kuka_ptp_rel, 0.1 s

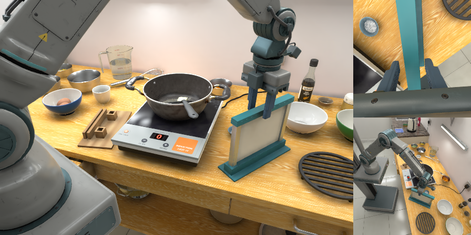R joints 19 41 -5 89 4 51 -7, 588 -215 184, -1 0 -100, -31 -95 0, 42. Torso joints 548. Base. Camera -6 -428 552, 64 54 -55, 63 -77 -3

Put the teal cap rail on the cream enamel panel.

PTP_REL {A1 -0.03, A2 -0.07, A3 -0.01, A4 0.01, A5 -0.01, A6 0.07, A7 0.03}
